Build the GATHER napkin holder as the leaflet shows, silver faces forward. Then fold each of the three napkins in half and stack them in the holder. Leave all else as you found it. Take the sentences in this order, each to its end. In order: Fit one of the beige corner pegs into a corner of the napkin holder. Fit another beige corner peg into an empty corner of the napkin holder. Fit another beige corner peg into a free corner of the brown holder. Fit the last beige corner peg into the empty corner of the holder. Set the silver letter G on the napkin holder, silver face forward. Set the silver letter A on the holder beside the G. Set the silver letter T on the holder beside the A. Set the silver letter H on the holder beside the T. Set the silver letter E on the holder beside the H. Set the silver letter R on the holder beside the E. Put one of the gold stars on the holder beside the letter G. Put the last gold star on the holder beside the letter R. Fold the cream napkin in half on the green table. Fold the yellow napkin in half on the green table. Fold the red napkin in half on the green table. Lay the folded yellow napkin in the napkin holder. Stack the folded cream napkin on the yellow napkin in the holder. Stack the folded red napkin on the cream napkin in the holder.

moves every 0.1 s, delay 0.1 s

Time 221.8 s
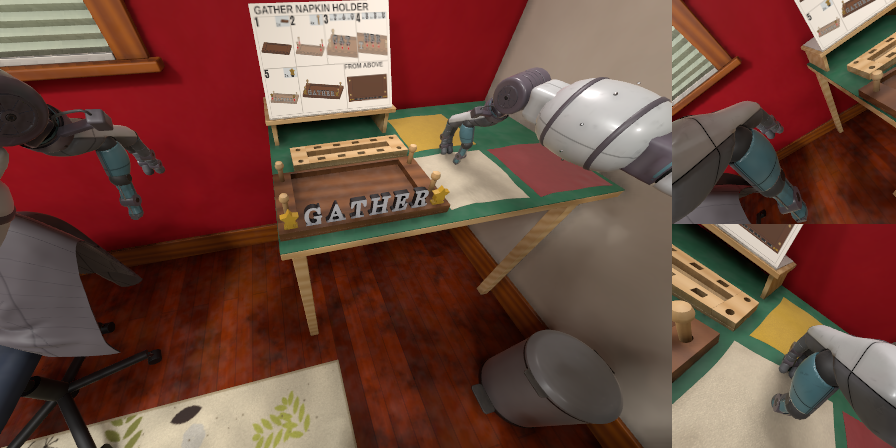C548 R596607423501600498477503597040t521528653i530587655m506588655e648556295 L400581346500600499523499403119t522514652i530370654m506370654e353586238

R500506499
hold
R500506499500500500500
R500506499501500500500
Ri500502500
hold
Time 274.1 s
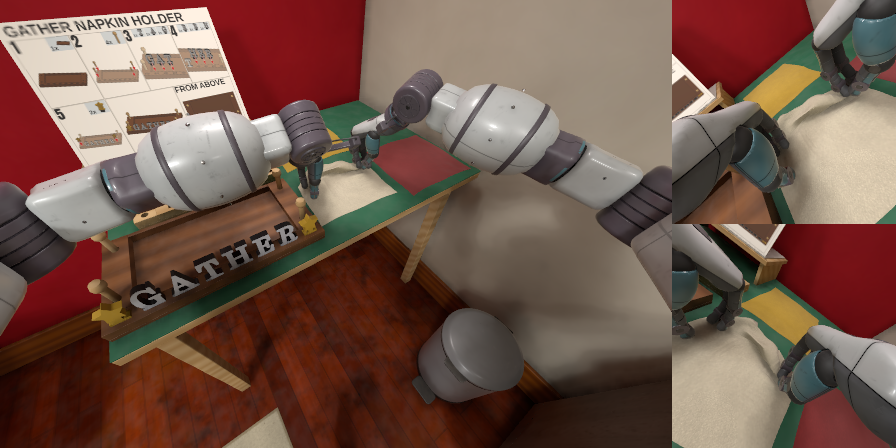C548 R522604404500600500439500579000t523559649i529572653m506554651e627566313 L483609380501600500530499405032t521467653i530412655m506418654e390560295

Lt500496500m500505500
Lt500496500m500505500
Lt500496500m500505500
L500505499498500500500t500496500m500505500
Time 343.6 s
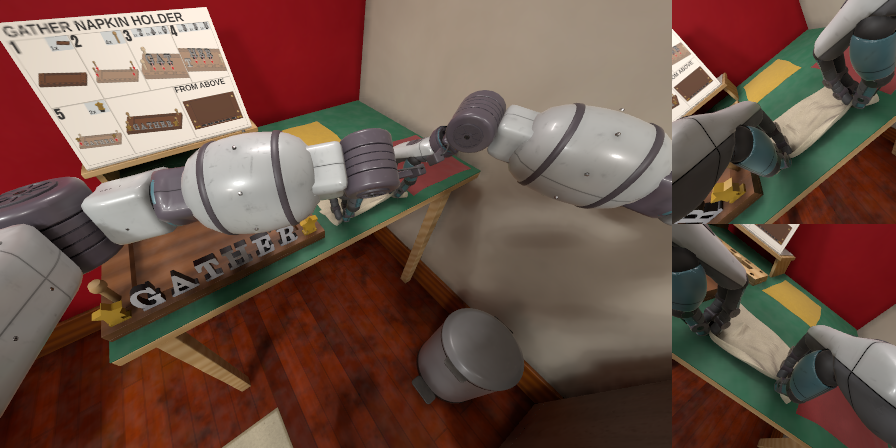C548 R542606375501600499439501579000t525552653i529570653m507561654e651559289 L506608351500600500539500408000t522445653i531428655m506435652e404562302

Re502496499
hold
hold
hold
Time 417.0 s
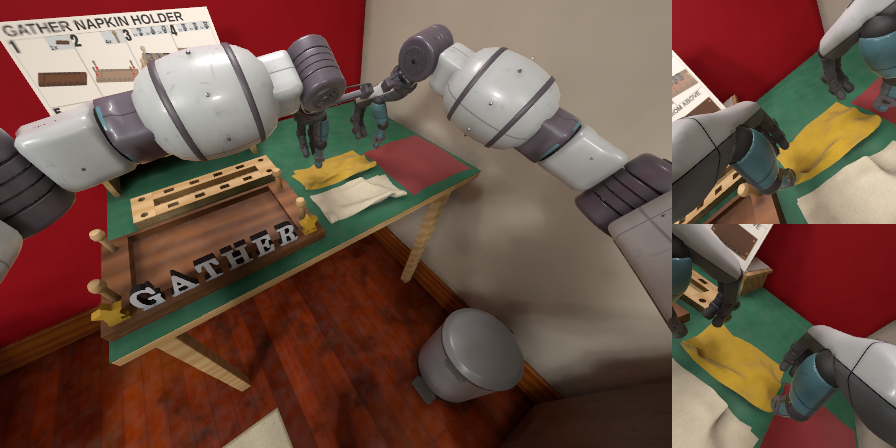C549 R525588413501600500440501580050t521523653i530594655m506594654e620564318 L486589388500600500538500407036t521470653i530414655m505414654e398544302

R515502501500501500500t500489500i500510500m500510500 L510500501500502500500
R518502501t500489500i500510500m500511500 L511500501500502500500
R519502501500501501500t500489500i500511500m500511500 L512499502500502500500
R521502502t500489500i500511500m500511500 L513500503500503500500
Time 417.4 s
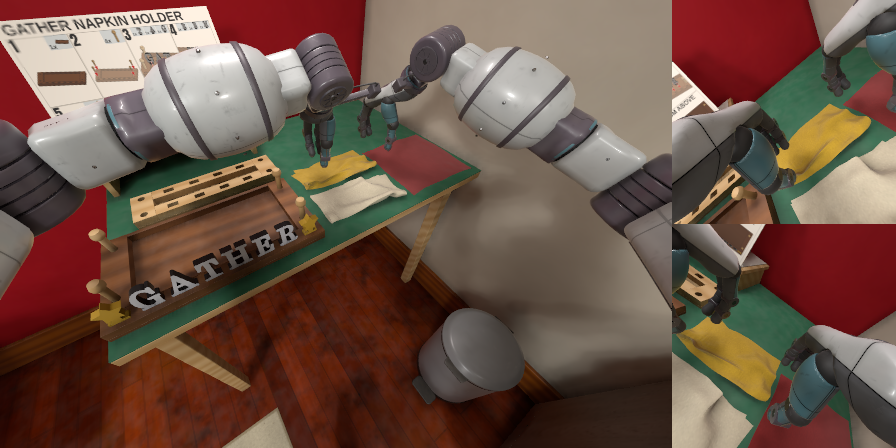C549 R531588413500600500441501580075t521511653i530605655m506606655e624563315 L490589389500600500535499406036t521470653i530414655m505414654e400544304

R523502502501501500500t500489500i500511500m500510500 L514500503500503500500e509497504
R523503501t500491500i500508500m500508500 L515500502500503500500e509497504
R524503501500501500500m500505500 L515500502501503500500e511499505
R525503502 L516501502501503500500e511500505
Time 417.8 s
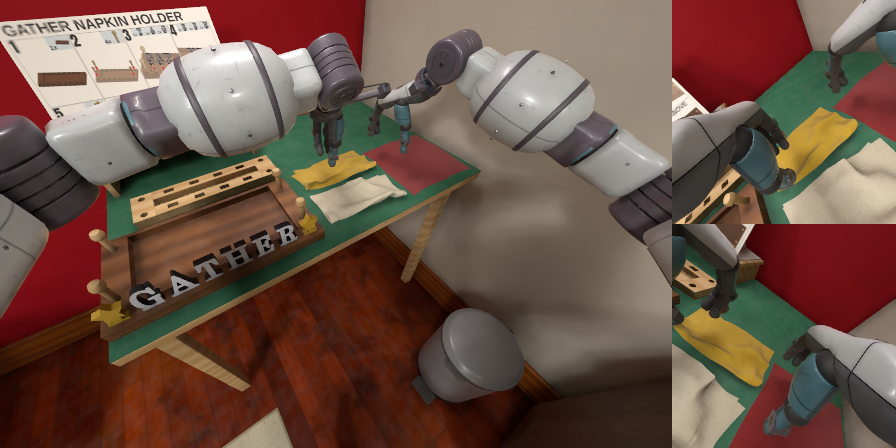C549 R540589414500600501441499581106t521495653i530622655m506621655e630563311 L496589390500600499531499405036t521470653i530414655m505414654e404543305

R526502502500501501500 L517500503500503500500
R527502502 L516500503500503500500
R526502501500501500500 L516500503500504500500
R526503502 L516500503500504500500
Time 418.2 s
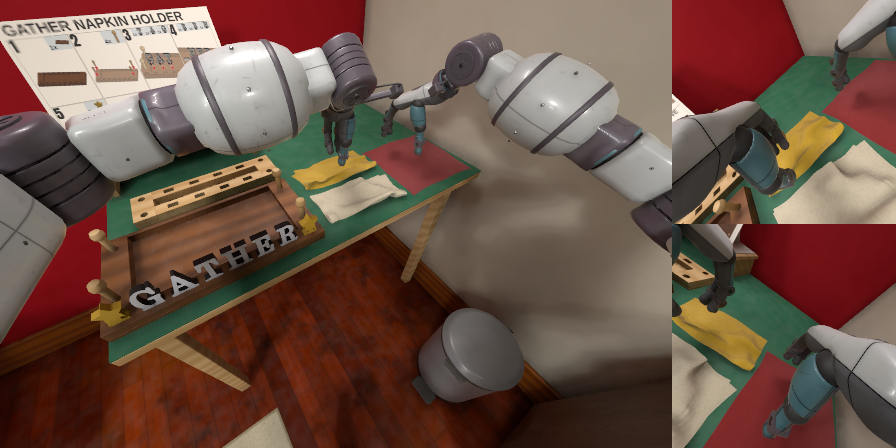C549 R551590415499600501442499582110t521493653i530623655m506623655e635562307 L502589391500600500527500404036t521470653i530414655m505414654e409543308

R525503502501501500500 L516500503500503500500
R526504502 L516500502500503500500
R524505501500501500500 L516500502501503500500e511497504
R522509501500501500500 L515500503501503500500
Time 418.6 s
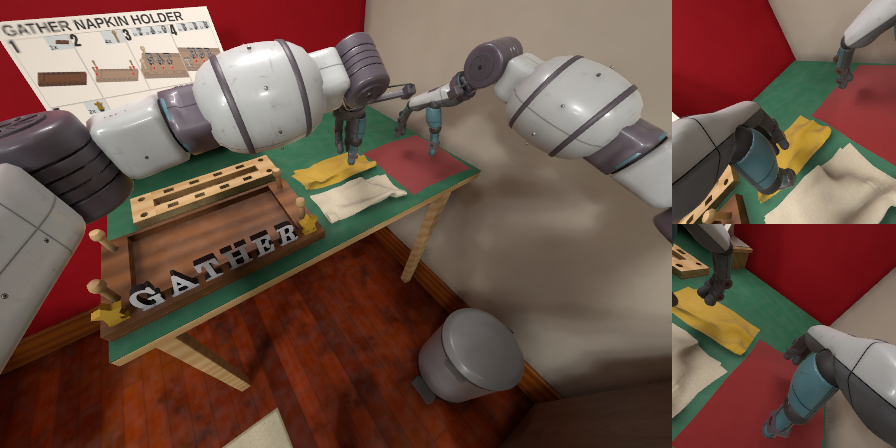C549 R562591415499600502443498582110t521493653i530623655m506623655e640561302 L509589392500600499522499402036t521470653i530414655m505414654e414544309

R518512501 L514500502500503500500
R512517501500501500500e507500492 L514500502500503500500
R508519501 L513500502
R504518501500501500500 L511500502500502499500
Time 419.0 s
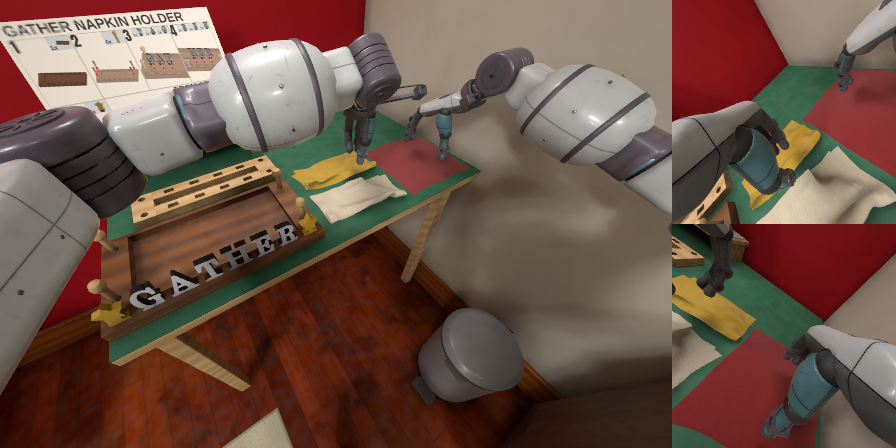C548 R569595416499600502444498583110t521493653i530623655m506623655e643562299 L515589393499600500518500402036t521470653i530414655m505414654e418543311

R501517500 L511500502500502499500
R500515500 L509500502500502500500
R500513499501501500500 L508500501500502500500
R500511500 L507500501
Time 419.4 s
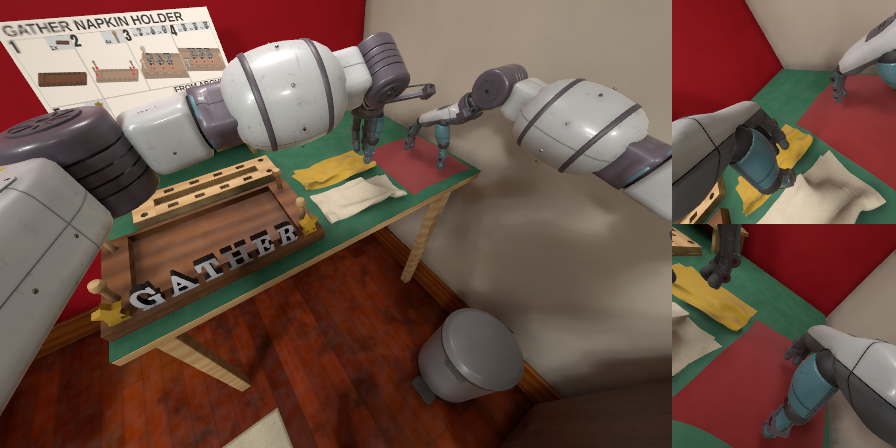C549 R570603416499600501445498583110t521493653i530623655m506623655e643563298 L520589394500600500516500401036t521470653i530414655m505414654e422543312

R500509500 L506500501500501500500
R500506500
hold
hold
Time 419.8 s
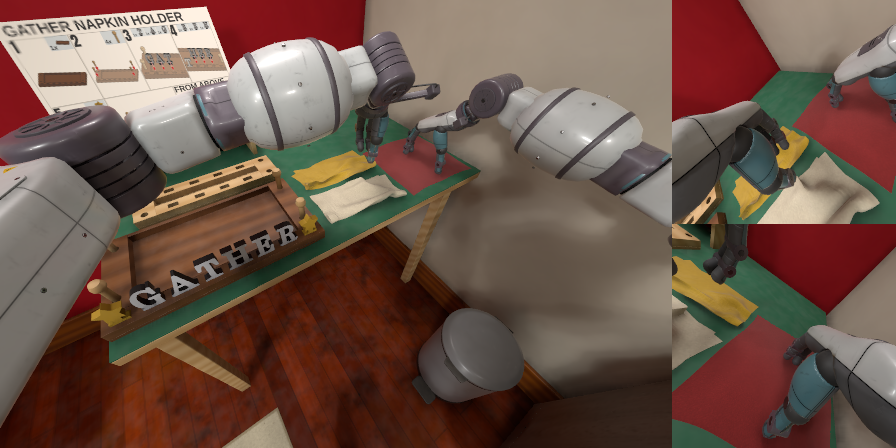C549 R570607416499600502446498584110t521493653i530623655m506623655e643565297 L522589395500600499514500401036t521470653i530414655m505414654e424544312

hold
hold
R500501500
R500502500
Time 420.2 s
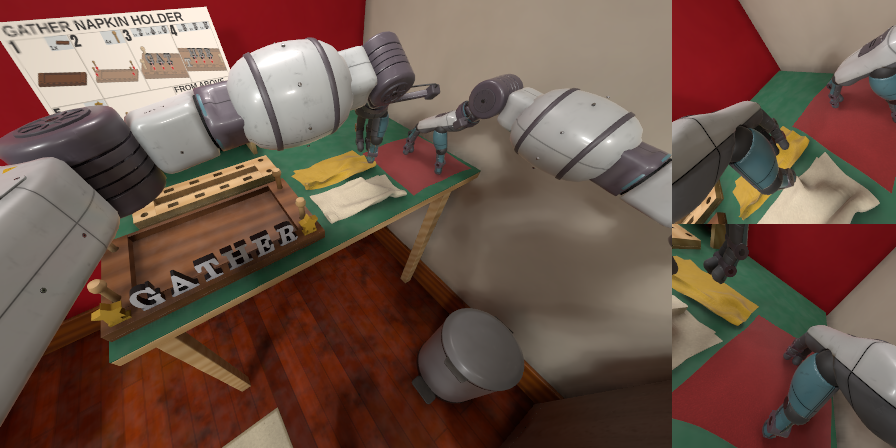C549 R570607416499600502446498584110t521493653i530623655m506623655e644565297 L522589395500600500514500401036t521470653i530414655m505414654e424544312

R500502500
R500502500
hold
R500502500
hold
R500502500500500501500
hold
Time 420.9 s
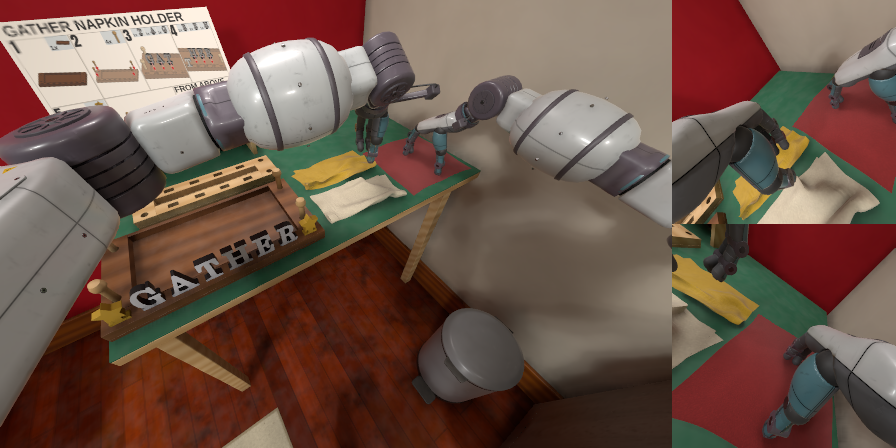C548 R570608416499600502446498584110t521493653i530623655m506623655e643565297 L522589395500600500514500401036t521470653i530414655m505414654e424544312

Rt501500501
hold
hold
R500502500500500500500
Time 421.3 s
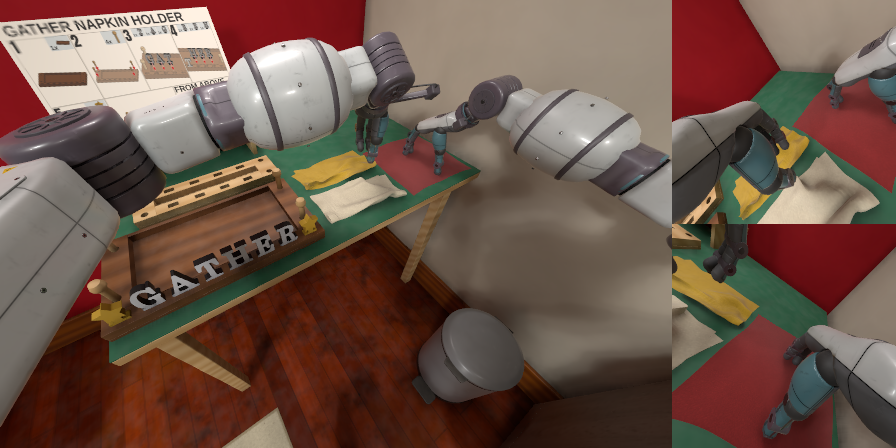C548 R570608416499600502446498584109t521494654i530623655m506623655e643565297 L522589395500600500514500401036t521470653i530414655m505414654e424544312

hold
R500502500500500500500t502498499
hold
R500502500500500500500
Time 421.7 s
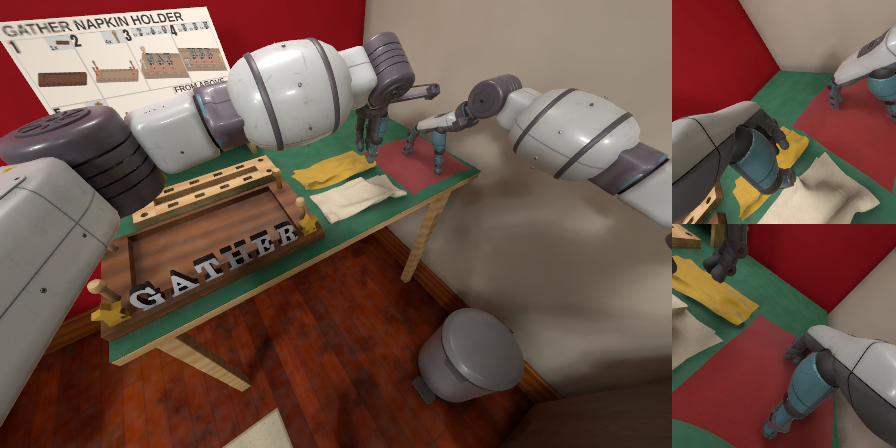C549 R570608416499600501446499584109t521494654i530623655m506623655e643565298 L522589395500600500514500401036t521470653i530414655m505414654e424544312

hold
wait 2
Ri500497500m500493500
Ri500493501
Ri500493501
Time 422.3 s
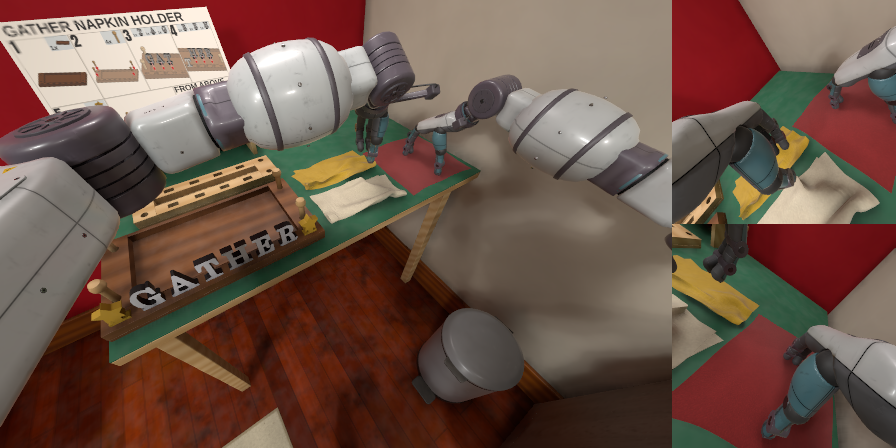C548 R570608416499600501446499584111t522492653i530623655m506623655e643565298 L522589395500600500514500401036t521470653i530414655m505414654e424544312

Ri500493501
Ri500493501
Ri500493501m500497501
Ri500493501m500496500
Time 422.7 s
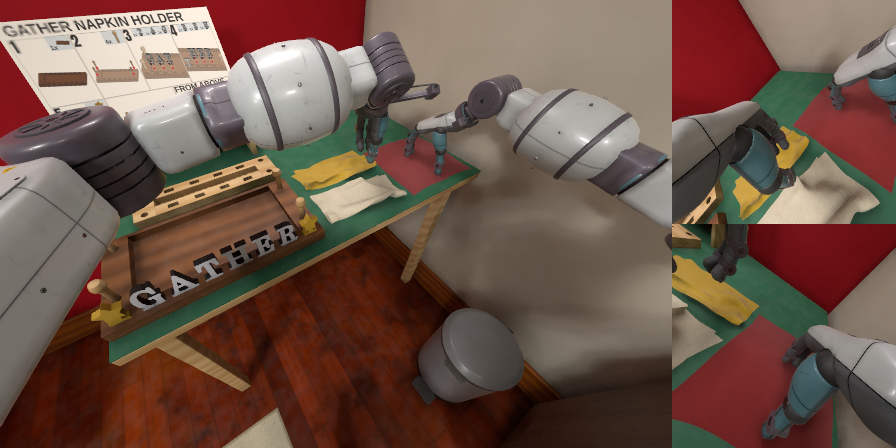C548 R570608416499600501445498584103t522492653i530613656m506617655e643565298 L522589395500600500514500401036t521470653i530414655m505414654e424544312

hold
Rm500497500
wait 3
Ri500497500m500493500
Ri500493501
Rm500493500
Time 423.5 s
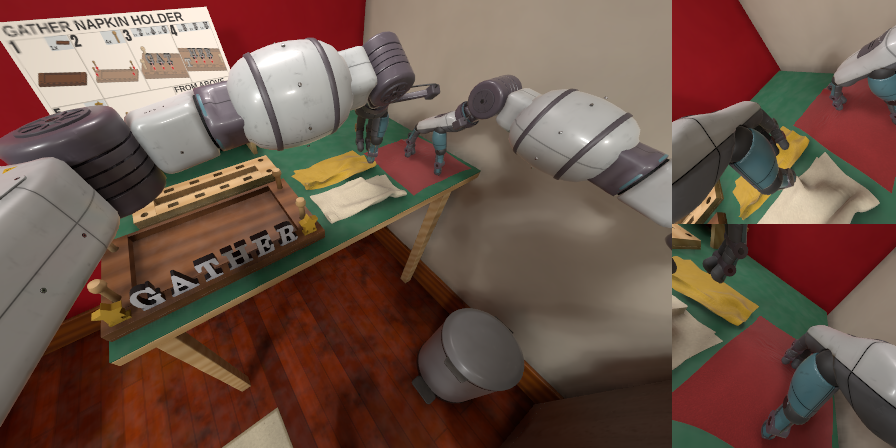C548 R570608416499600502446498584100t522492653i530611657m506613655e643565297 L522589395500600500514500401036t521470653i530414655m505414654e424544312

Rm500494500
Ri500496500m500494500
Rm500494500
Rm500494500
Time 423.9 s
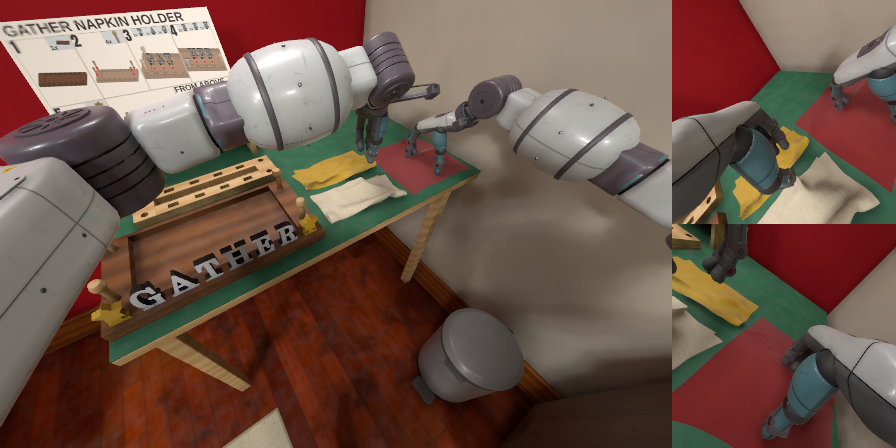C548 R570608416498600502446498584094t523492653i530609657m506604655e643565297 L522589395500600500514500401036t521470653i530414655m505414654e424544312

Ri500495500m500494499
Rm500494499
Rm500494500
Ri501495500m500495500
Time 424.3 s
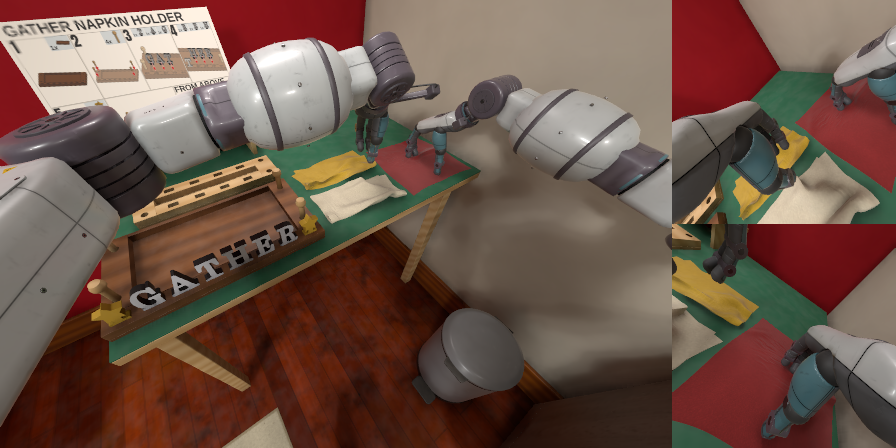C548 R570607416499600502446498584091t523492653i529607657m506600655e643565297 L522589395500600500514500401036t521470653i530414655m505414654e424544312

Rm500495500
hold
Ri500496500
Ri500496500
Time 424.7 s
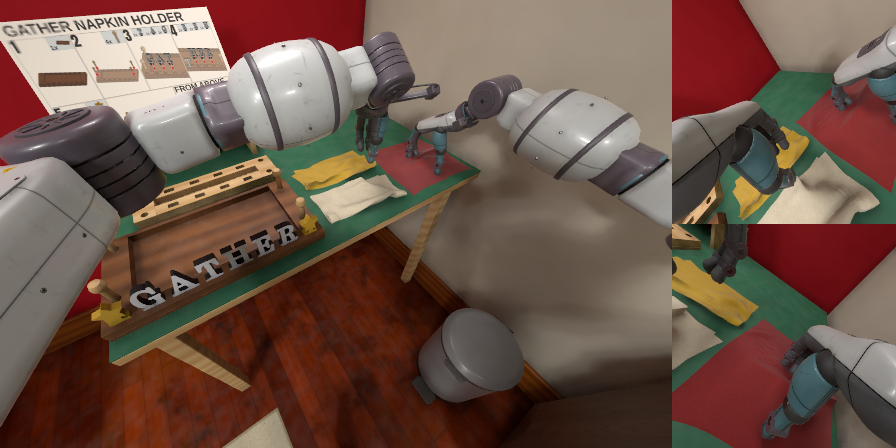C548 R570607416498600502446498584088t523492653i530605657m506596655e643565297 L522589395500600500514500401036t521470653i530414655m505414654e424544312

R501502499i500496500
R501499499i500496500
R501495499
R501490500i500497500
R500486500
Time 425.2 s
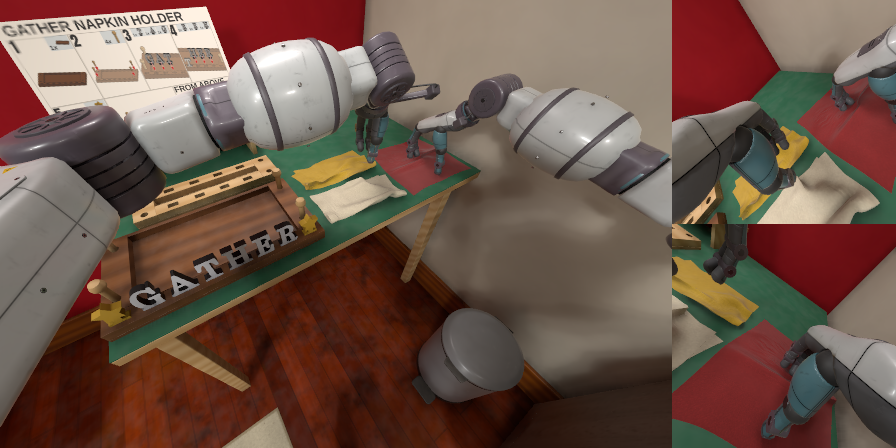C549 R570607416499600501446498584085t523492653i530601657m506594655e643565297 L522589395500600500514500401036t521470653i530414655m505414654e424544312

R500486500
R500489500i500499500
R500494501
hold
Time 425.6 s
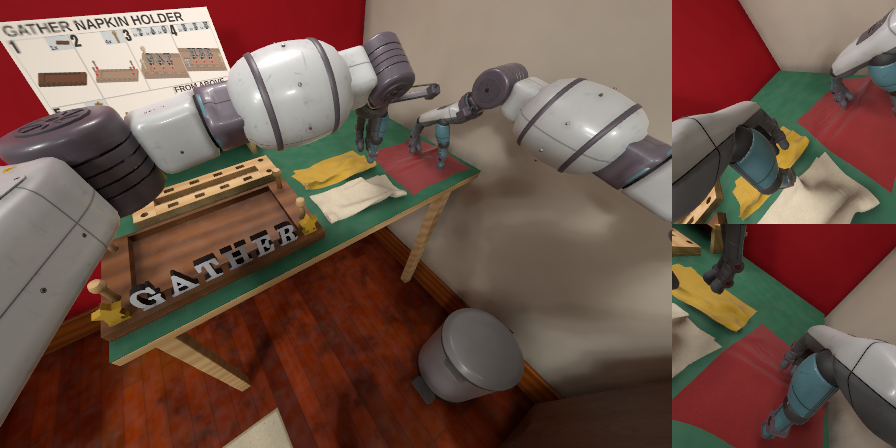C548 R570602416499600501446499584084t523492653i530599657m506593655e643563298 L522589395500600500514500401036t521470653i530414655m505414654e424544312

R500500500
hold
Rt499503501i500494498
R501500501t499507501
R502500503500501500500t499510500
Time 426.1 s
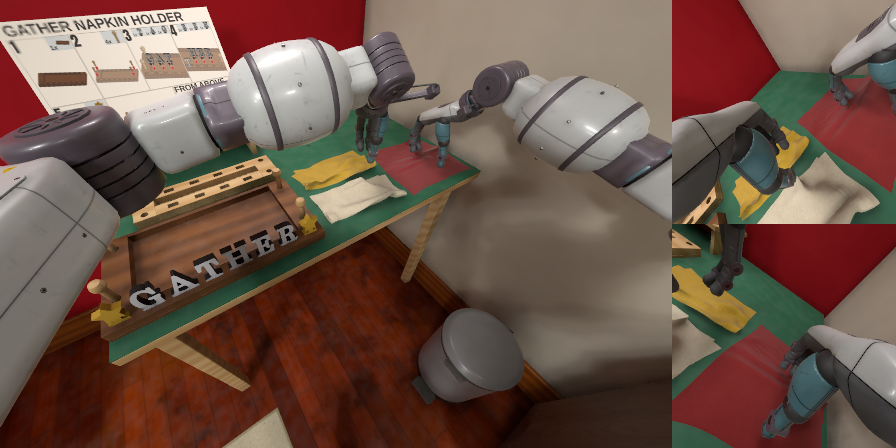C549 R570601416499600501446499584080t522493653i530595656m506593655e643563298 L522589395500600500514500401036t521470653i530414655m505414654e424544312

R503499504t499510500
R504499504500502500500t499509500
R505499504t500509500
R504500504500502500500t500510500
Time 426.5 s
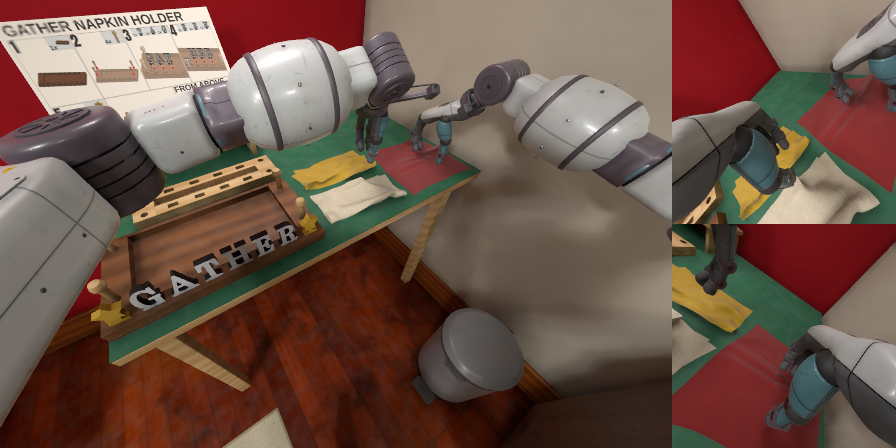C549 R572601417499600501447499585067t521506654i530593655m506593655e643563299 L522589395500600500514500401036t521470653i530414655m505414654e424544312

R504500504t500510500
R504500504500502499500t500510500
R504499504t500501500i500499500
R504499504500501500500t500503499i500497499m500498499
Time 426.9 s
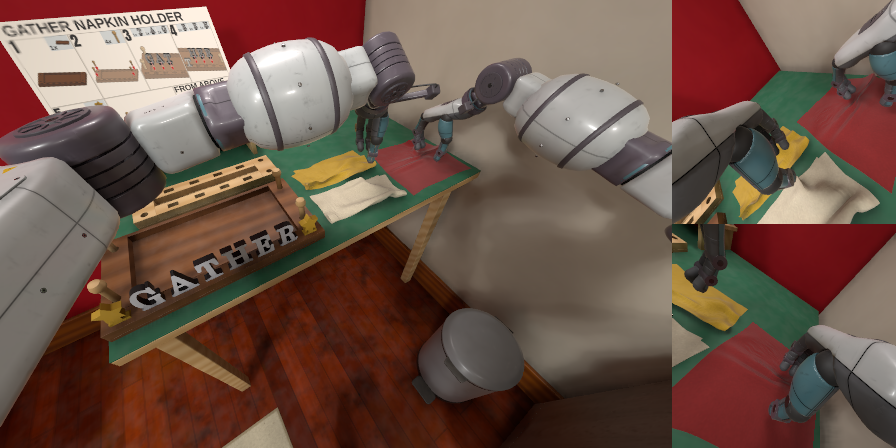C549 R573601419499600501449499586056t521517654i530593655m506593655e642563299 L522589395500600500514500401036t521470653i530414655m505414654e424544312

R504499504500501500500t500503500i500501500m500500499
R504499505500502500500t500503500i501500500m500499500
R504500505500502500500t500506499i500498500m500499500
R504500504500502500500t500501500i500501500m500501501
